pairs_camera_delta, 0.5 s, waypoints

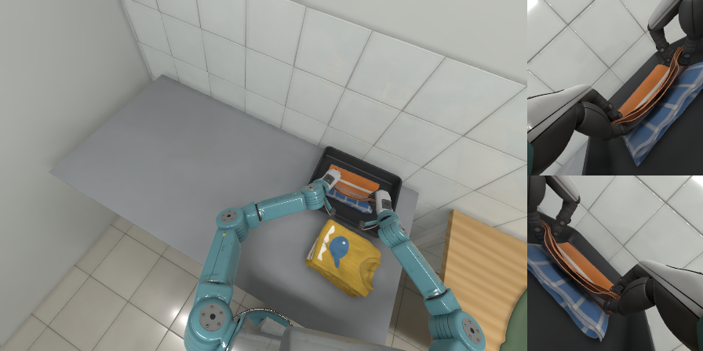R 434 96 965, 4 7 100, 26 -96 5, 1, tips 16 36 125, 21 52 126, 4 51 126. L 277 25 990, 20 14 97, -59 81 0, 0, tips 16 -35 125, 24 -49 125, 3 -50 126. Base. Camera 1692, 7 -47 -88

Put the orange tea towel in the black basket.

R: position x=-2 y=+2 z=+1 rotation rx=-0.5 ry=+0.0 rz=-0.1 grip=-1 thumb thumb_x=+0 thumb_y=+14 thumb_z=-4 index index_x=-1 index_y=-9 index_z=-3 middle middle_x=+0 middle_y=-5 middle_z=-2 | L: position x=-2 y=+2 z=+0 rotation rx=-0.1 ry=-0.1 rz=+0.1 thumb thumb_x=+1 thumb_y=-24 thumb_z=-9 index index_x=-4 index_y=+13 index_z=-5 middle middle_x=+1 middle_y=+8 middle_z=-4 | base forward=+0 left=+0 turn_left=+0.0
